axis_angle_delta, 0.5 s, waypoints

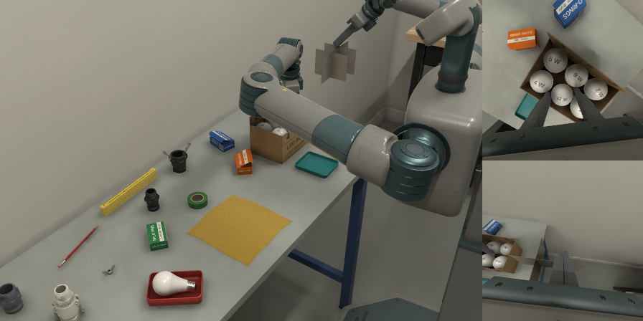R 523 -514 284, 63 -8 -77, -12 -99 0, 0. L 564 -191 111, 0 0 -100, 59 -80 0, 61. Base. Camera -82 1171 993, 43 -70 -57, -86 -50 -3

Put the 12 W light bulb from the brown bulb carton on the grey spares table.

right position: 0.0 0.0 0.0
left position: -0.1 0.0 -1.4
base: 0.0 0.0 0.0
